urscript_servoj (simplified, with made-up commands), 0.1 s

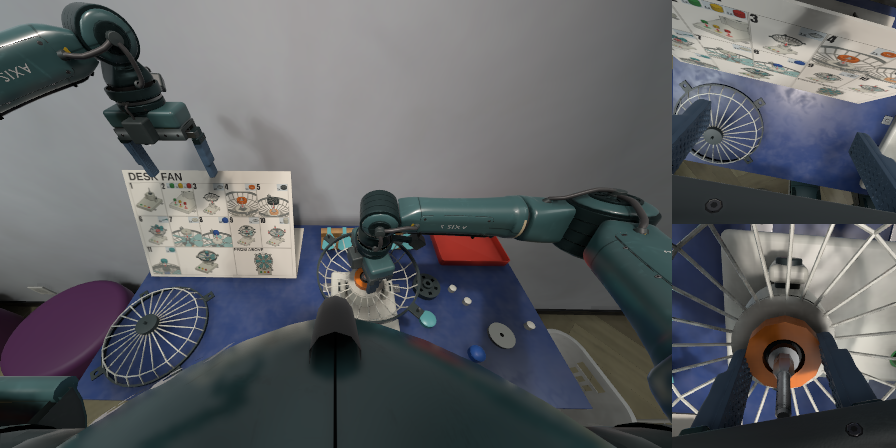R joints 73 30 -92 114 -108 86 -22, 364 -71 920, 0 0 -100, -96 -28 0, 52. L joints 103 54 -90 90 -82 101 -144, 490 309 1127, -1 1 -100, -1 -100 -1, 110. Torso joints 462. Base. Head 0 48. Camera 108 0 1389, 67 0 -74, 0 -100 0
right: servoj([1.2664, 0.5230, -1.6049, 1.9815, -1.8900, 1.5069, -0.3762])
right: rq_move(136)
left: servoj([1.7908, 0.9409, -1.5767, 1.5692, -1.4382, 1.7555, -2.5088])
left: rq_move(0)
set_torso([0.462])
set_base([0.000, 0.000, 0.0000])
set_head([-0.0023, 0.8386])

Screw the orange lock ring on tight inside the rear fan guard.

right: servoj([1.2221, 0.5193, -1.5529, 1.9691, -1.9029, 1.5534, 0.1077])
right: rq_move(157)
left: servoj([1.7905, 0.9399, -1.5770, 1.5684, -1.4385, 1.7552, -2.5088])
set_base([0.000, 0.000, 0.0002])
